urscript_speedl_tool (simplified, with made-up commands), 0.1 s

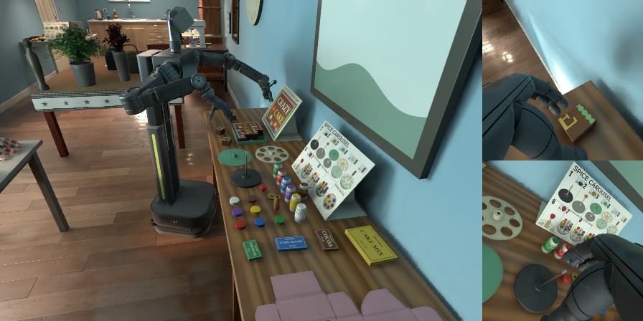R -90 517 1214, 0 100 0, 99 0 -15, 81, tips 13 -10 103, 18 89 104, 3 90 105, -11 90 102, -24 88 86. L 252 720 2058, 44 88 -18, 9 -24 -97, 51, tips 13 -8 104, 20 -71 105, 5 -71 105, -8 -34 55, -18 -33 50. Base. Camera 806, 1 53 85, 100 -2 0

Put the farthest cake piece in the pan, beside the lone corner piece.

right: speedl(in_tool([0.000, 0.000, 0.000, 0.00, 0.00, 0.00]), a=5)
right: rq_move(0)
right: set_thumb([0.000, 0.000, 0.000])
right: set_index([0.000, 0.000, 0.000])
right: set_middle([0.000, 0.000, 0.000])
right: set_ring([0.000, 0.000, 0.000])
right: set_little([0.000, 0.000, 0.000])
left: speedl(in_tool([0.016, -0.036, 0.027, 0.05, 0.05, -0.08]), a=5)
left: rq_move(95)
left: set_thumb([0.000, 0.000, 0.000])
left: set_index([0.000, 0.000, 0.000])
left: set_middle([0.000, 0.000, 0.000])
left: set_ring([0.000, 0.000, 0.000])
left: set_little([0.000, 0.000, 0.000])
set_base([0.000, 0.000, 0.00])
